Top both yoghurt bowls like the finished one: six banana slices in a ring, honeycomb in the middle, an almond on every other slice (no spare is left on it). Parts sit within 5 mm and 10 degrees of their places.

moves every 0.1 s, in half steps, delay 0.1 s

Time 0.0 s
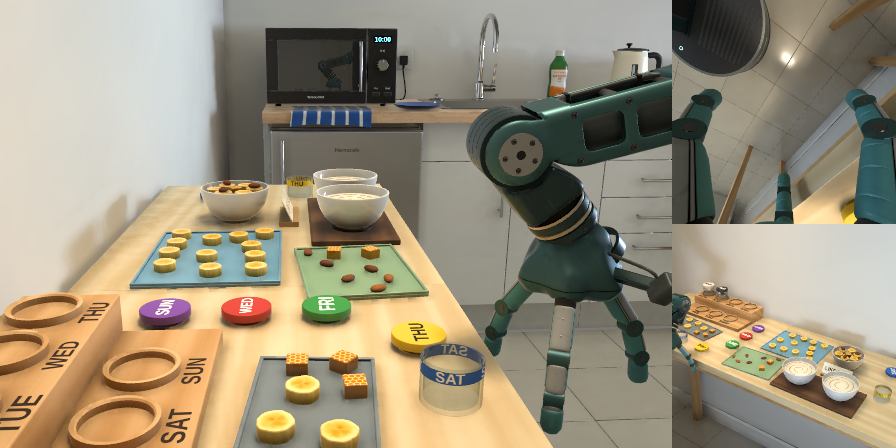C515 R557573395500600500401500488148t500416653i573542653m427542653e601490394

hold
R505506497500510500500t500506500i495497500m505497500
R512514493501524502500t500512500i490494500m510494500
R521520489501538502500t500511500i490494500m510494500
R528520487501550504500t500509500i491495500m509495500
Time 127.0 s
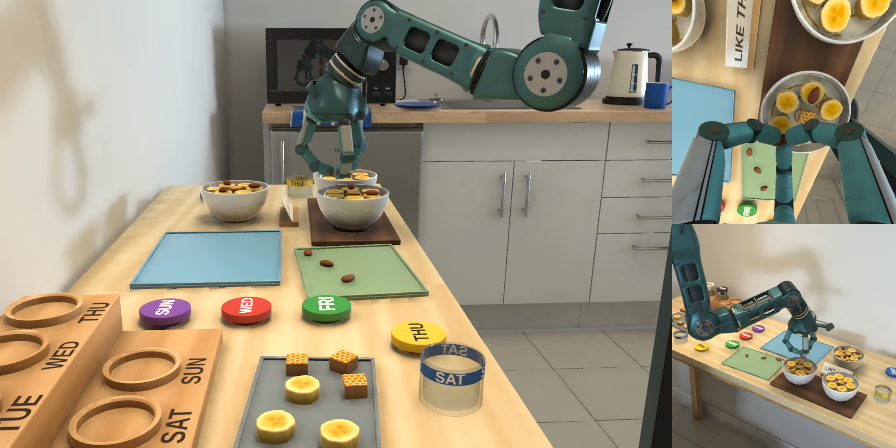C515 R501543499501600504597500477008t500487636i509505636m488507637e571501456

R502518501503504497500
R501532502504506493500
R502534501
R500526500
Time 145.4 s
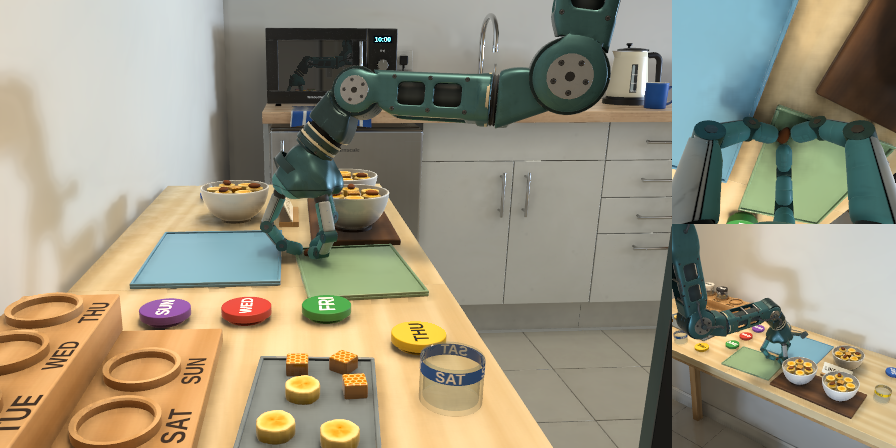C515 R491566469500600500600500499015t500485636i515508636m486508637e573502451

Rt500503501i496498500m505497500
R502492501t500501501i496498500
R501478502501502498500t500499500i498499498m502499498
R503452513499504498500t500502497i496497496m504498496
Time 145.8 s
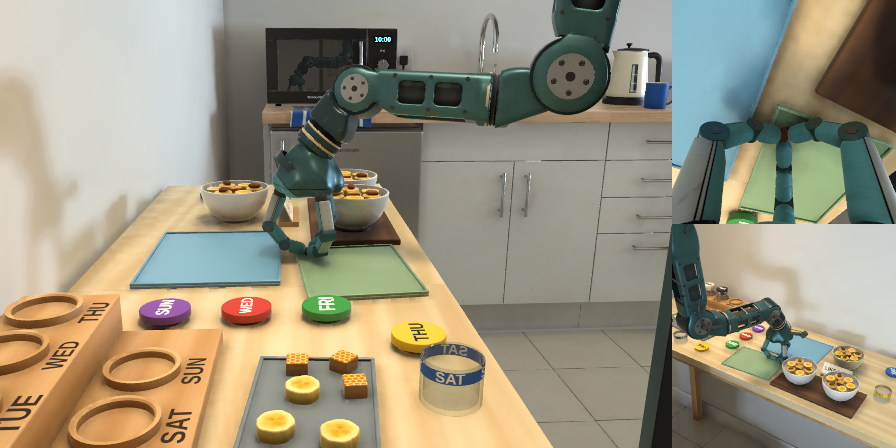C515 R492565469500600500600500499009t500487637i512507638m489506638e573502451

R503428528498504499500m503498496
R507414552498506499500t500505497i496497497m504498497
R513414576499508498500m503498498
R516426597499510498500t500504498
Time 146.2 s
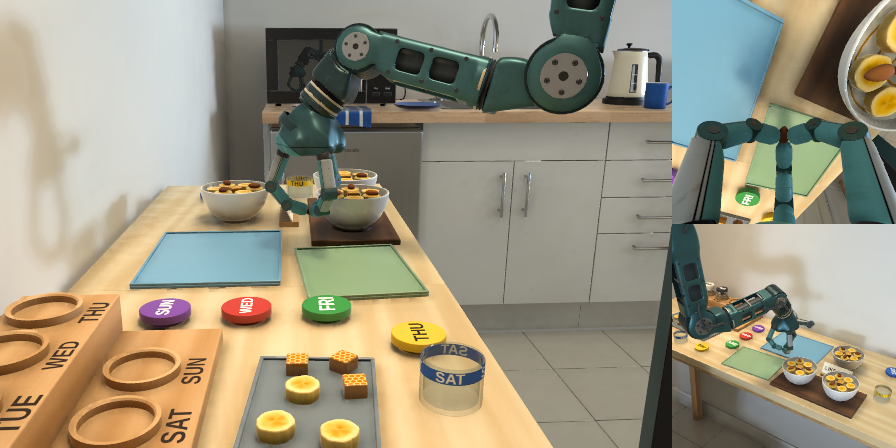C515 R493551477500600499600500495009t500486636i512507636m490506636e572502452

R516442610501508498500i496497497
R519458617501508498500
R520470621499508496500
R520482621499510496500
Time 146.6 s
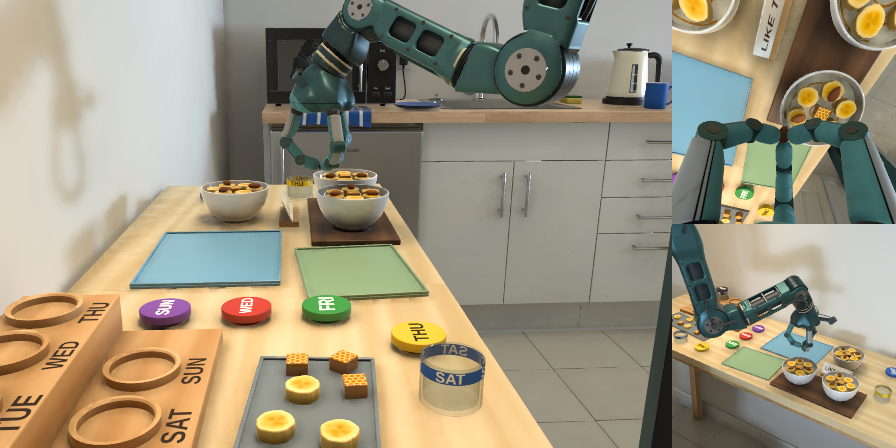C515 R497539499501600498599499488009t500486636i512507636m490506636e566500459

R519490623501510498500
R521500624501508498500i496496497
R522506622501508498500i496496497
R519514617501508498500i496496497
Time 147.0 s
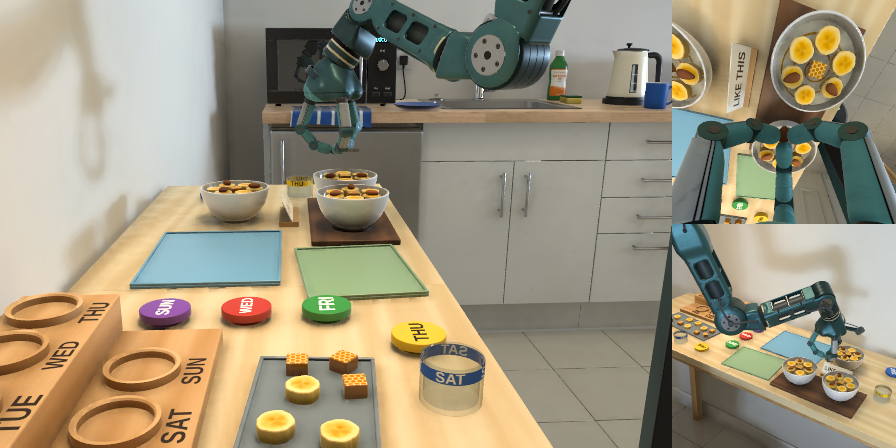C515 R501538525503600497598496482009t500486636i512507636m490506636e559496473

R517520608501508498500i496496497
R514522587500506500500i496496497m502498499
R512522563500504500500t500505497i496496497m502498499
R506514533i496496497m502498499
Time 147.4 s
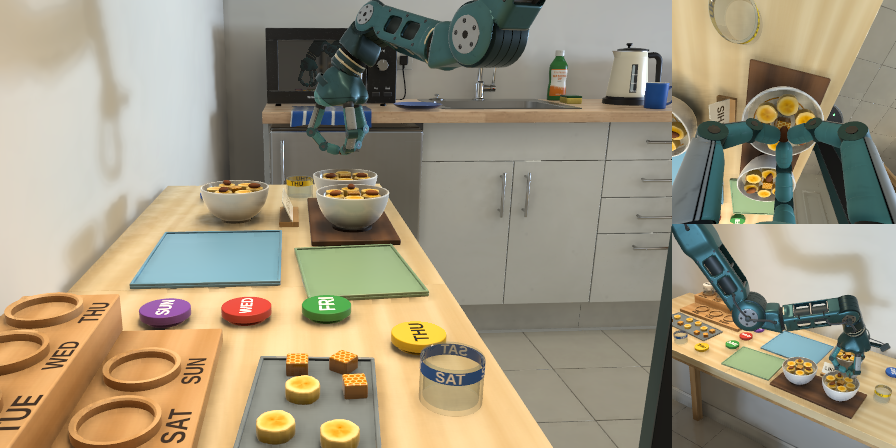C515 R505542546504600496597495477009t500486636i512507636m490506636e556489487

Ri496496498m502498499
R501500498i496496498m502498499
Ri496495497m501498499
R501502498500504500500i496495497m501498499
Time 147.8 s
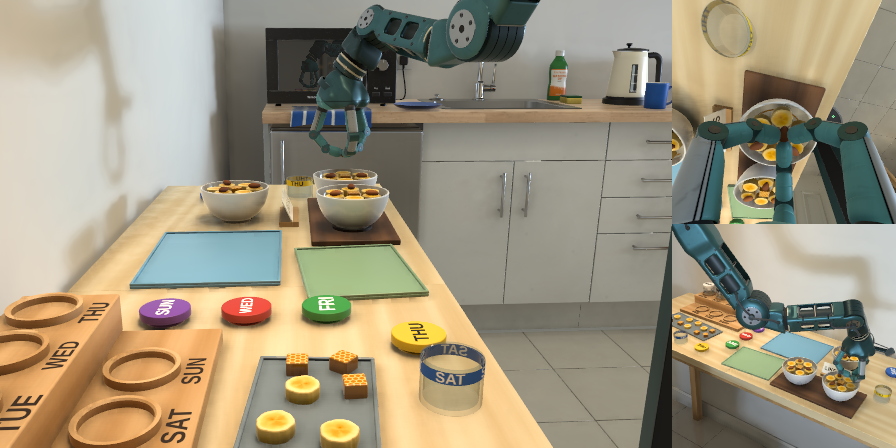C515 R505543548504600496597495477009t500486636i512507637m490506637e555487491

R499516498497516503500i496495497m501498499
R499530496495528505500i497495497m501498499
R502534494495522503500i497495497m501498499
R501526498499510502500i497495497m501498499
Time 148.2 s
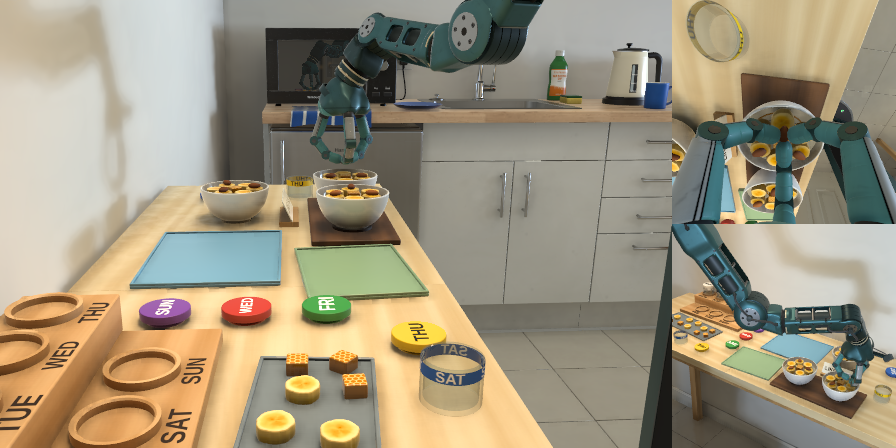C515 R505547548501600493593497465009t500486636i512507637m490506637e556488489

R500518500i497495497m501498499
R500510500500500500500t500504498i497496498m501498499
R500504500t500501499i499499499m500499499
Rt500499500i501500500m499500500
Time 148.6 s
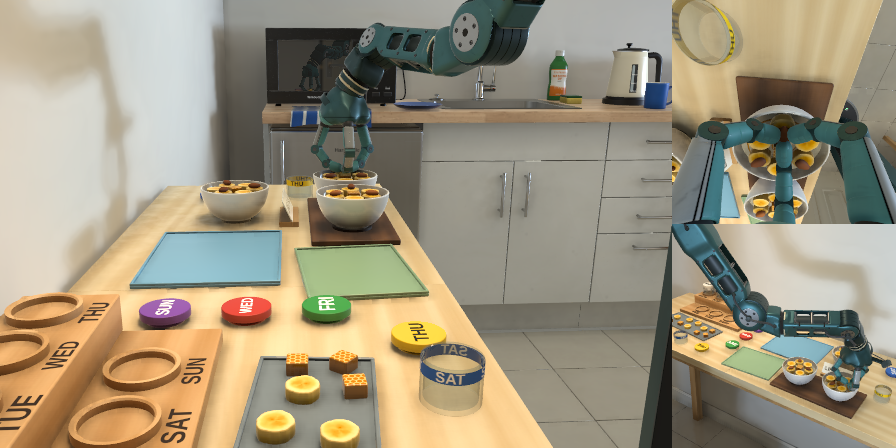C515 R505550548501600493593497463009t500486637i512507637m490506637e556488489

Rt500498500i501501500m499501500
Rt500498500i502501500m498501500
Rt500497500i503502500m497502500
Rm496503500
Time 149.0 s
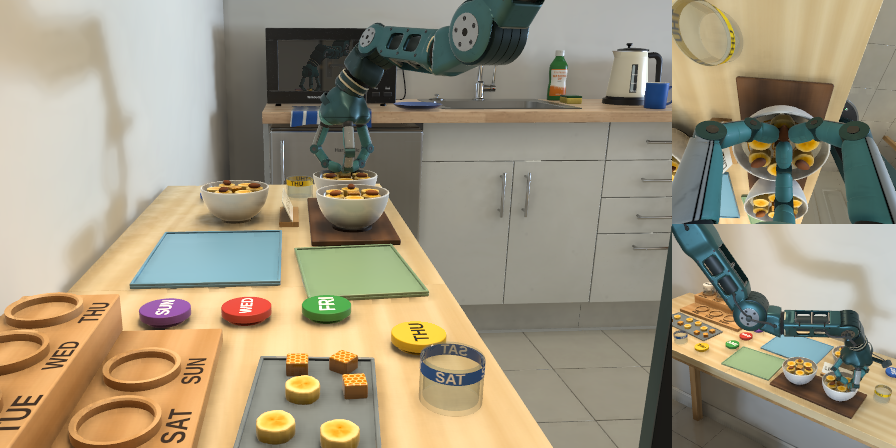C515 R505550548501600493593497463012t500484637i513508637m489506637e556488489

hold
R500498500
R500482500
R501464498t500498500i502501500m498501500
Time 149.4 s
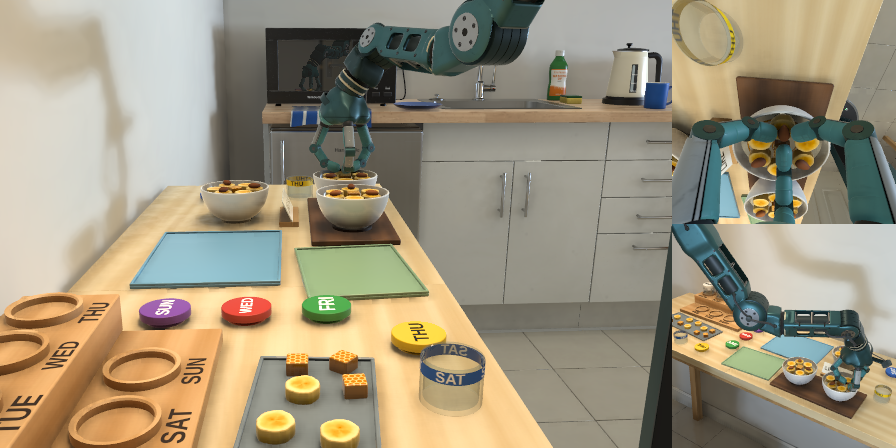C515 R505550548501600493593497463018t500482637i515509637m485509637e556488489

R501442488502502501500t500495500i505503500m495503500
R503428474t500498500i501501500m498501500
R507426450504504499500t500494500i505503500m495503500
R510434430506506500500t500498500i501501500m498501500
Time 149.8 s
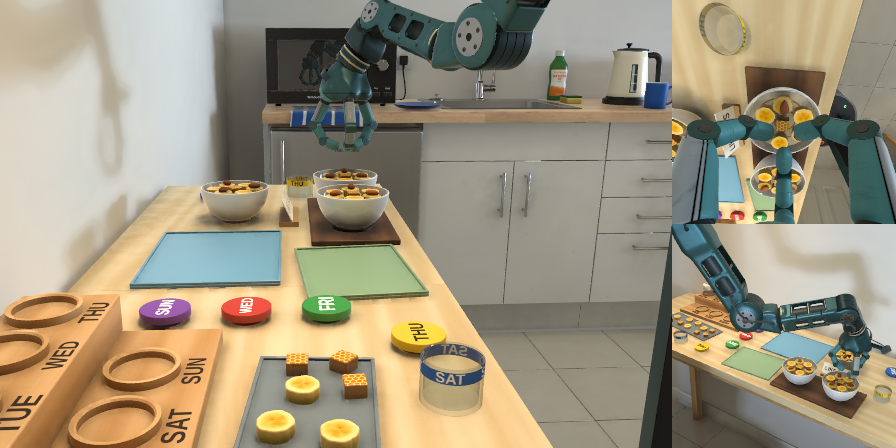C515 R505537544500600495592498462025t500479637i518510637m482510637e557490487

R511446420506508500500t500493500i506504500m494504500
R510456424504508499500t500493500i506504500m494504500
R507470442502506499500
R504480460502504499500
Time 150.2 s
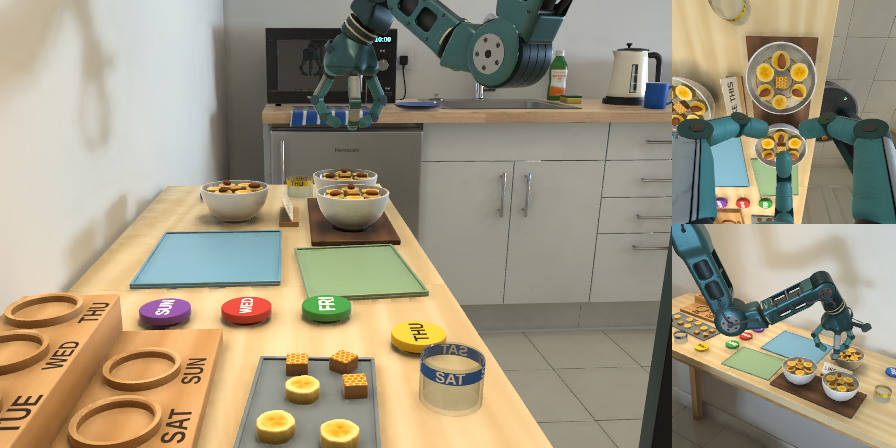C515 R508527529500600500590500457039t500471637i524514637m476514637e561496475

R501490480
hold
hold
hold
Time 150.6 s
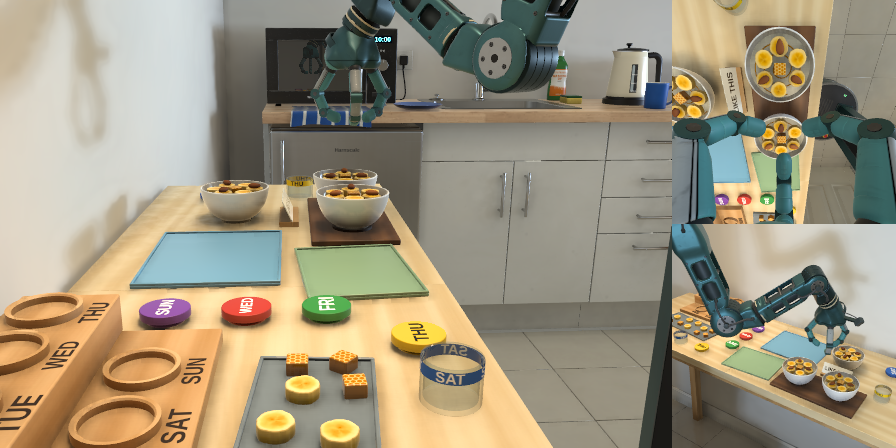C515 R508525525500600501590500456044t500469637i526515637m474515637e562497472

R496512482499490502500t500503500i495497500m505497500
R491528463501480502500t500509500i491495500m509495500
R485544438503466503500t500507500i495497500m505497500
R480552420505458505500i495497499m505497499
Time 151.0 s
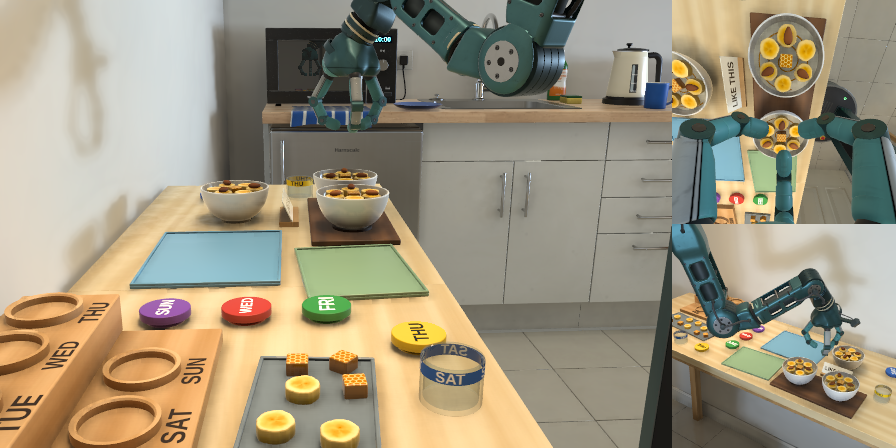C515 R507529520499600501593501465032t500475637i521512637m479512637e563498469

R479554416505454505500t500502500
R481552423505456505500t500502500
R485546438503464503500t500503500i498499500
R489538456503474503500t500501499i497498499m503498499
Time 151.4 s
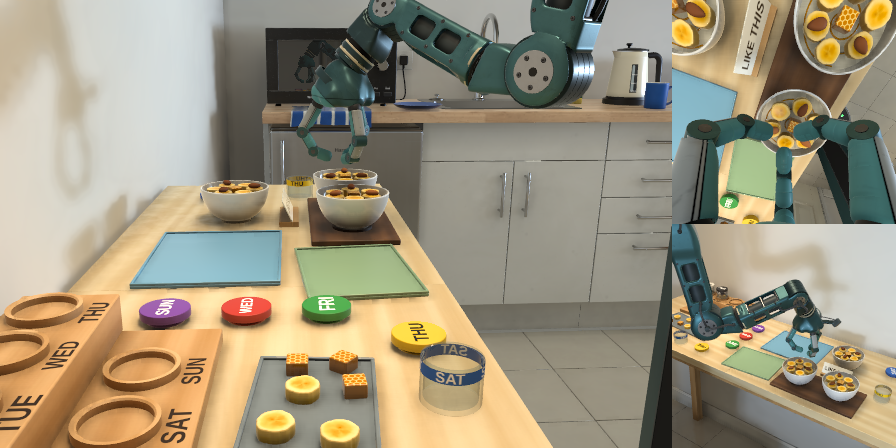C515 R502540504495600504600505496025t500478637i518510636m482510636e569501460

R494522476501486502500t500501500i499500500m501500500
R498508491t500501499i498499499m502499499
Rt500501500i501500500m499500500
hold
R500496500t500497501i504502501m496502501
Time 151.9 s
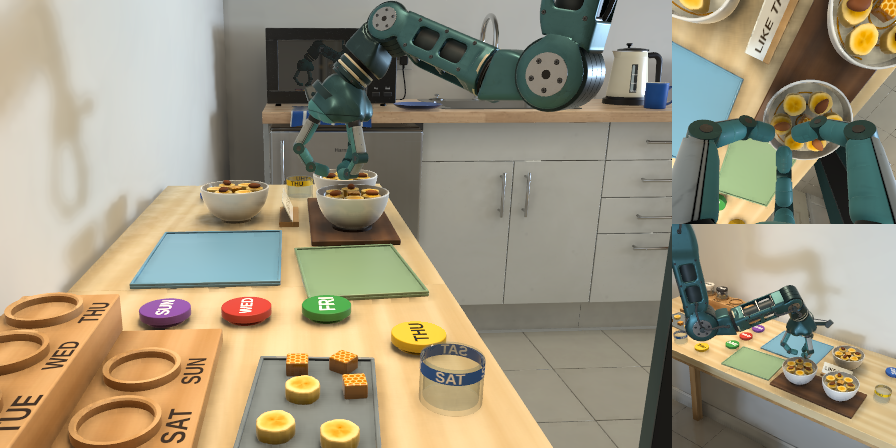C515 R501543499494600505600506505021t500480636i516509636m484509636e572502456

R500478500t500492501i508505501m492505501
R500458500t500490501i509505501m491505501
R499442502i507504500m493504500
R499434502t500496500
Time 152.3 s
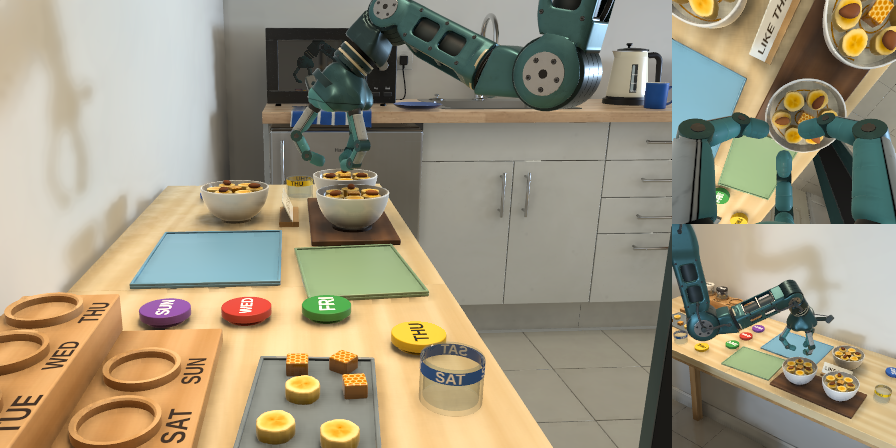C515 R501538499494600505600506505038t500472637i524514637m476514637e571501457

R500438500t500499499
R500454500
R498474499
hold
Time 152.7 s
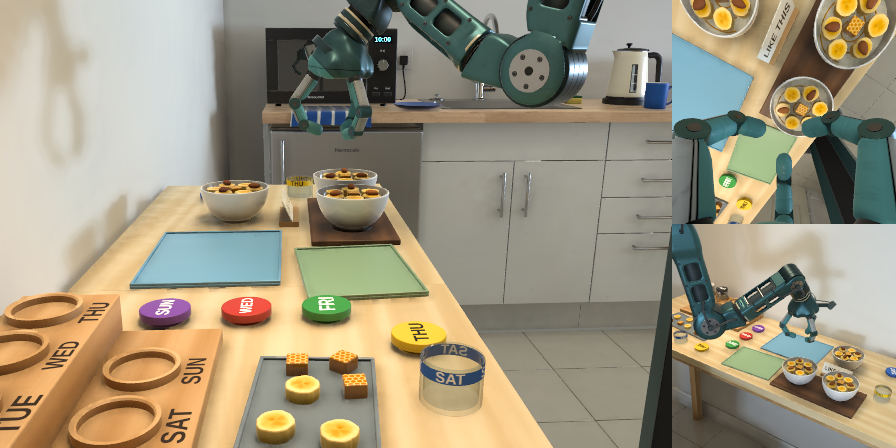C515 R501526500494600505600506505043t500470636i526515637m474515637e568501460

hold
hold
hold
hold
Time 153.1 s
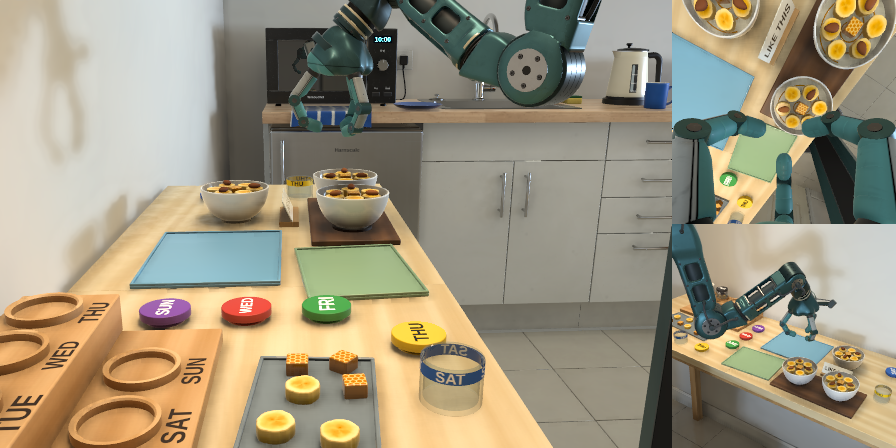C515 R501526499494600505600506505043t500470636i526515637m474515637e567500460

hold
hold
hold
hold
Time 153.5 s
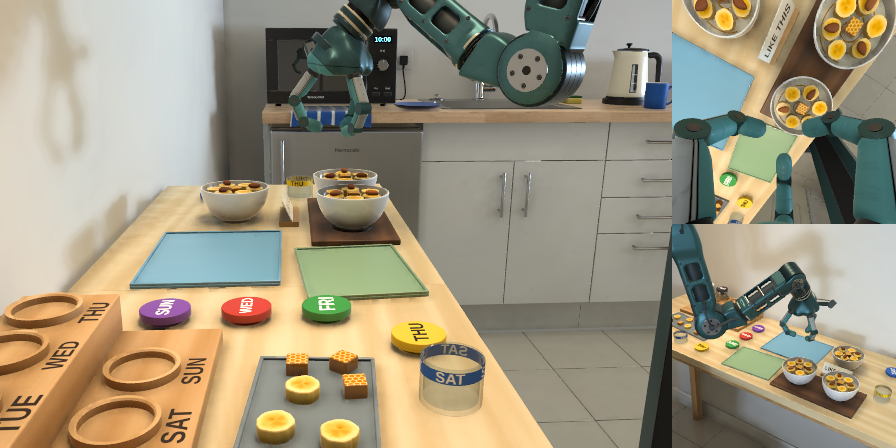C515 R501526499494600505600506505043t500470636i526515637m474515637e567500460

done
